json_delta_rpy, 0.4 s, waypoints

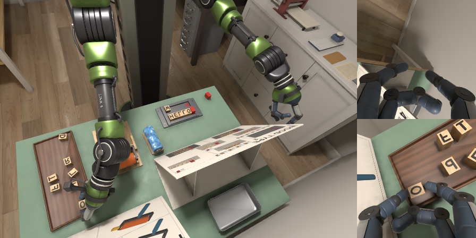R 555 -435 29, -3 -51 -86, -95 28 -14, 6, tips 0 -22 145, 12 23 146, -12 -22 98. L 570 300 146, 48 9 -87, 82 30 48, 8, tips 0 24 146, 12 -23 147, -12 21 97. Base. Camera 726 -272 719, -44 30 -85, 40 91 12

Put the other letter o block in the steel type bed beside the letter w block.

{"right": {"position": {"x": 0.2, "y": 0.2, "z": -0.2}, "rotation": {"roll": 0.0, "pitch": -0.1, "yaw": 0.0}, "grip": 0.01, "thumb": {"thumb_x": 0.0, "thumb_y": 3.0, "thumb_z": 0.0}, "index": {"index_x": 0.0, "index_y": -5.0, "index_z": 1.0}, "middle": {"middle_x": 0.0, "middle_y": 0.1, "middle_z": 0.2}}, "left": {"position": {"x": 0.0, "y": 0.0, "z": -0.1}, "thumb": {"thumb_x": 0.0, "thumb_y": 0.3, "thumb_z": 0.1}, "index": {"index_x": 0.0, "index_y": 0.2, "index_z": -0.1}, "middle": {"middle_x": 0.0, "middle_y": -0.1, "middle_z": 0.0}}}
